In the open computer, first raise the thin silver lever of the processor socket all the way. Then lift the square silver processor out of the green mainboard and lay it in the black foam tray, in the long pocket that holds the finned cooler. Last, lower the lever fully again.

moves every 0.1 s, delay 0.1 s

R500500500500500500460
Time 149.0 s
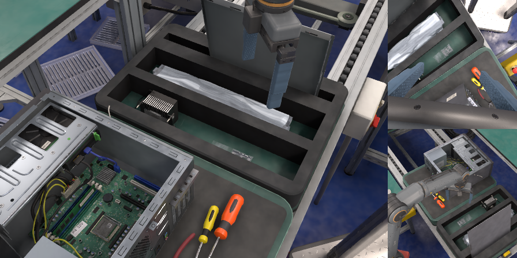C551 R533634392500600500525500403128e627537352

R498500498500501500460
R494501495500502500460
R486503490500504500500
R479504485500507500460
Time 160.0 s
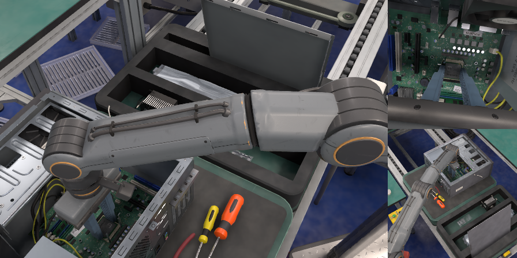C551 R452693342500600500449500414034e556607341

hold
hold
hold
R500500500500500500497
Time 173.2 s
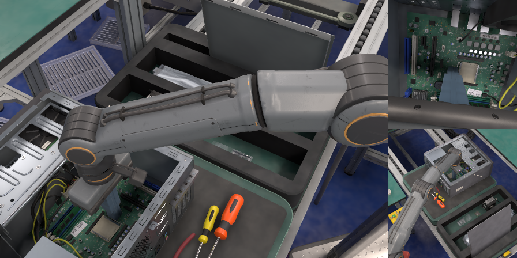C551 R456694350500600500449500414000e559599344

hold
R500496500
R500491500
R500484500
R500477499500500500540
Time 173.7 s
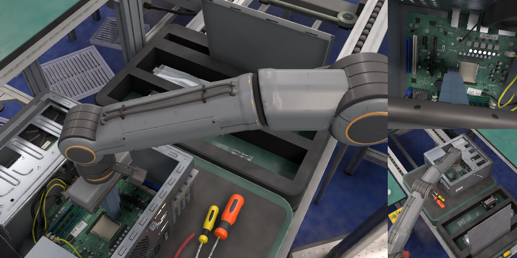C551 R456693350500600500449500414000e559598344

R502469497500500500540
R505462495500500500540
R507457494500500500540
R508454493500500500540
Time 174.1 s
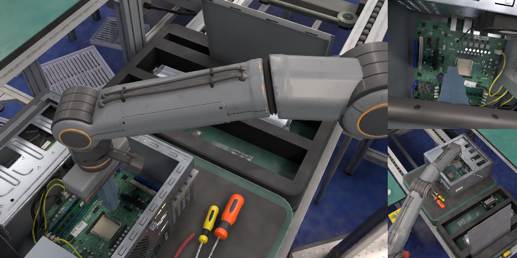C551 R457679349499600500449500414002e562592344

R508452492500500499540
R509452492500500499540
R508456492499500500540
R507460493499500500540
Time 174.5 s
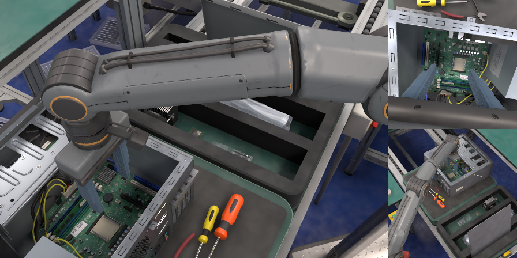C551 R460661346500600500449500414073e566584342

R506468495500500499526
R505474496
R503483497
R502489498
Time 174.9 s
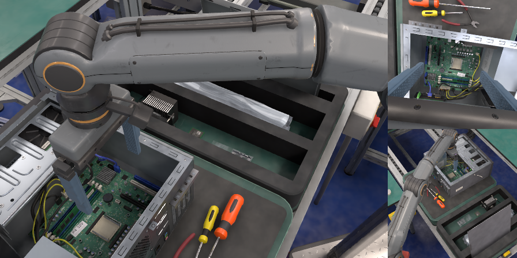C551 R464644343500600500449500414128e569579341

R501495499
hold
hold
hold
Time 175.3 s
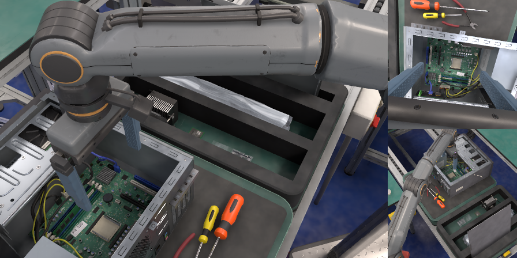C551 R464641342500600500449500414128e569579341

hold
hold
hold
hold
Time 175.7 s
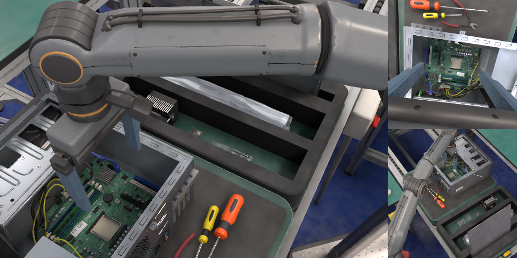C551 R464641342500600500449500414128e569579341

hold
hold
hold
hold
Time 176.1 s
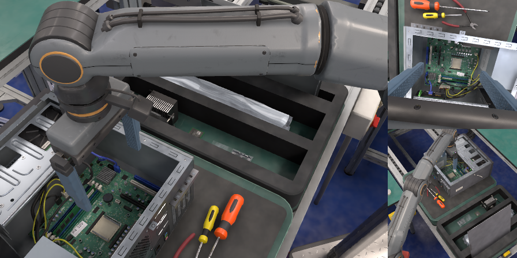C551 R464641342500600500449500414128e569579341

done
